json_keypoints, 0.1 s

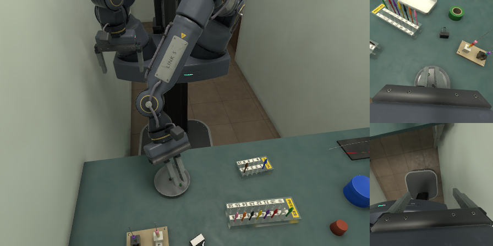R 260 -165 187, 0 0 -100, 0 -100 0, 110. L 604 2 47, 52 28 -81, 48 -88 1, 14. Camera 936 -3 599, -70 5 -71, 7 100 0
{"right": {"points": [260.7, -165.1, 306.9, 260.4, -100.2, 186.9, 260.4, -230.2, 186.9]}, "left": {"points": [542.5, -31.7, 144.2, 612.7, -13.2, 47.2, 596.3, 16.6, 46.9]}}

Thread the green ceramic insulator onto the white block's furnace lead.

{"right": {"points": [260.6, -165.2, 306.9, 260.5, -100.4, 186.8, 260.5, -230.4, 187.0]}, "left": {"points": [540.4, -28.1, 138.5, 608.8, -10.0, 40.1, 592.0, 19.7, 39.8]}}
